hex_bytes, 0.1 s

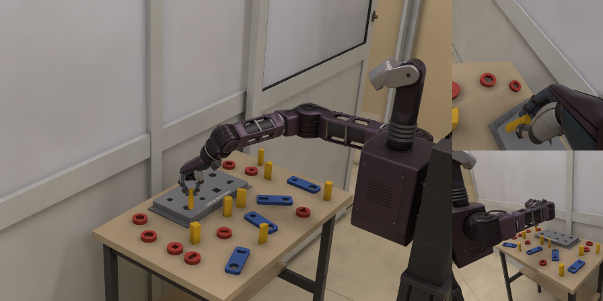R -55 944 1629, 2 100 -1, -96 2 26, 9, tips 12 27 104, 20 49 105, 5 49 105, -8 34 52, -17 33 47. Base. Camera 1051, 2 44 90, 100 -5 0

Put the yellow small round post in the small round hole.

6CD82680281F80D922FFF800800800800800800800800800800800800800800800800800800
